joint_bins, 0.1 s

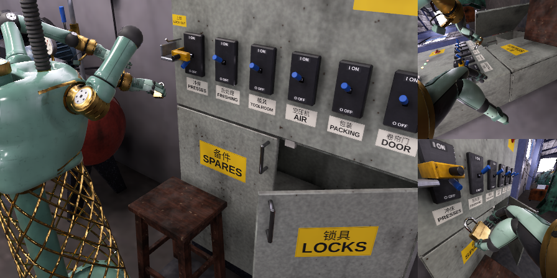R joints 133 1 55 125 78 97 25, 407 -92 993, 74 5 -67, 21 -97 16, 34, tips 12 15 105, 18 62 105, 4 62 105. L joints 162 47 14 119 21 -9 -148, 454 166 1041, 82 0 -57, 0 100 0, 81, tips 13 10 103, 18 -89 104, 3 -90 105. Torso joints 650. Camera -468 -1043 1498, 68 55 -48, 63 -78 -1

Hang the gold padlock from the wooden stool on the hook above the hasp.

138 128 135 112 141 131 116 61 128 128 128 128 128 128 128 128 128 128 128 128 128 128 128 128 255 128 128 128 128 128 128 128 128 128 128
